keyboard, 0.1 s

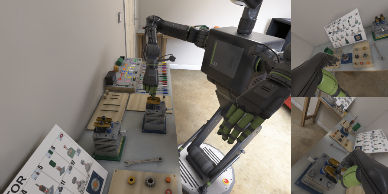R 50 476 716, -1 100 -1, -5 -1 -100, 0, tips 11 37 123, 16 58 125, 7 44 67, -10 40 59, -21 41 53. L 258 313 329, 0 100 0, 90 0 43, 96, tips 15 12 123, 21 -106 124, 4 -106 125, -13 -107 122, -28 -104 102. Base. Camera 652, 1 56 83, 100 -2 0

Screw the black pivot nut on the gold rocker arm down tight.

R> e7 middle 0 0 -1
